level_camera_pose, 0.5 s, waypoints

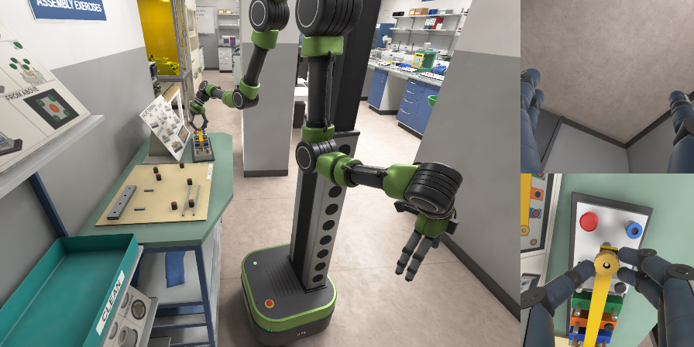R -361 550 1478, 0 100 1, 86 -1 51, 22, tips 0 -21 144, 12 19 146, -12 17 146. L 399 479 430, 6 100 -4, 81 -2 59, 126, tips 0 75 145, 12 -74 147, -12 -74 147. Base. Camera 649, 1 51 86, 100 -2 0
R410638620500600501586499551022t500500500i500500500m500500500 L600620357506600496581498559126t500500500i500500500m500500500 B500500500

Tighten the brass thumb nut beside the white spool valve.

R410637619500600499517501598022t500501500m500502500
